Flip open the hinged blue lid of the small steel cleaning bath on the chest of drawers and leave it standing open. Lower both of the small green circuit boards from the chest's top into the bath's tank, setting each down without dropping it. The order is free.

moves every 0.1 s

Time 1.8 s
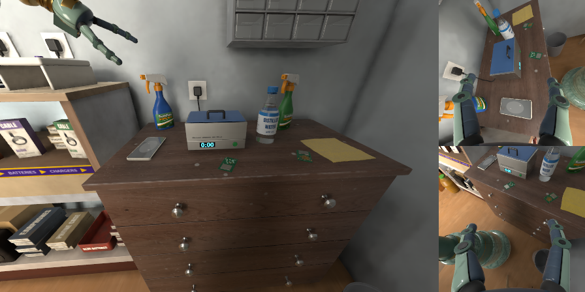C528 R561500277450564558578504562083t500450596i500549597e592507200 L453492336574559533505543410083t500550596i500451597e419513279

hold
Lt500499500i500501500
L503502501499496499500t500490500i500511500
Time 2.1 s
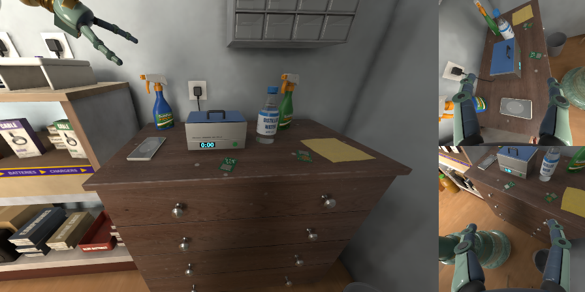C528 R561500277450564558578504562083t500450596i500549597e592507200 L453492336574559533505543410083t500550596i500451597e419513279

L509505505498489499500t500490502i500508503
L516508509496482498500t500483503i500526503
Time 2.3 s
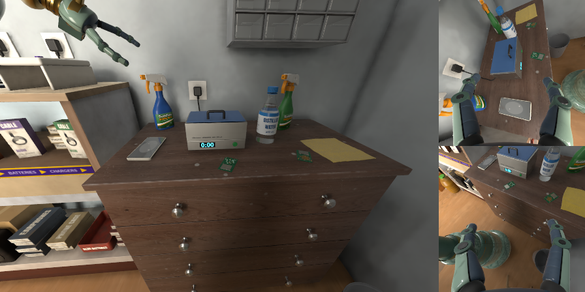C528 R561500277450564558578504562083t500450596i500549597e592507200 L454493337572559535510542410077t500544597i500456597e419514279

L522512512494476496500t500498499i500503499
L526513514493472495500i500498497
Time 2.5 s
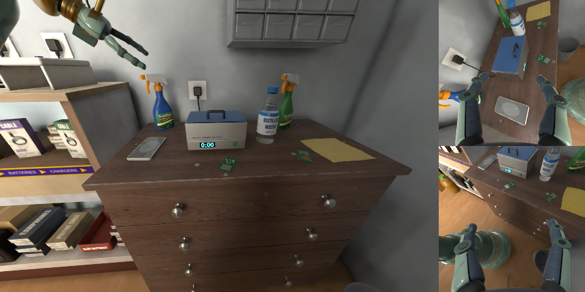C528 R561500277450564558578504562083t500450596i500549597e592507200 L460496341566560547529537412055t500535599i500469600e420515278

L528513513493470495500i500493497
L531513511493469495500t500497500i500505499
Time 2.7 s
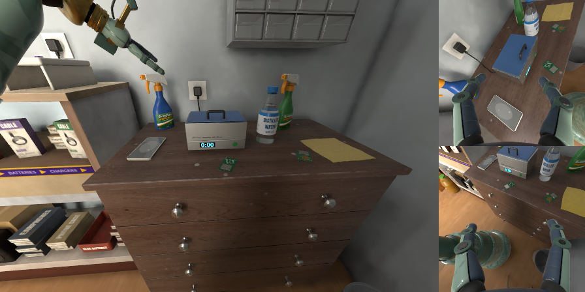C528 R561500277450564558578504562083t500450596i500549597e592507200 L464499344559560554545532417064t500539597i500463598e421516278

L532514509493469494500t500482500i500528497
L533514506494469493500t500499500i500499500
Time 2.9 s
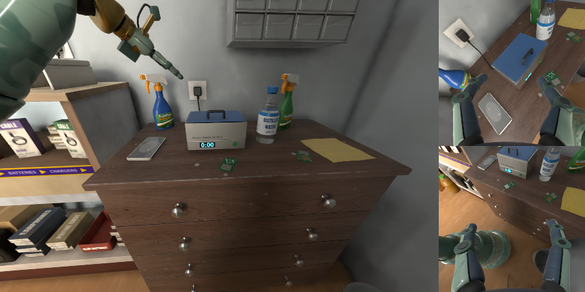C528 R561500277450564558578504562083t500450596i500549597e592507200 L473503347544562565569524431053t500534597i500470597e423516281

L533514503494469493500t500504499
L532516501494468493500e525503529
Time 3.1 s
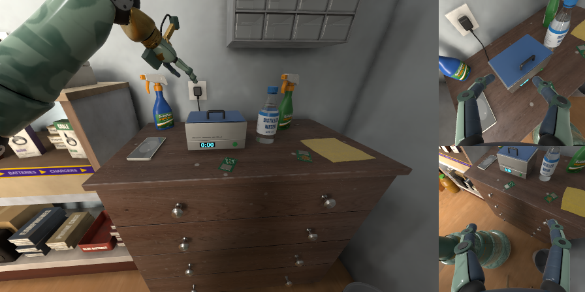C528 R561500277450564558578504562083t500450596i500549597e592507200 L480506348531563571584517448053t500534597i500470598e426516287

L532518500495468493500i500492499
L530519499496470493500
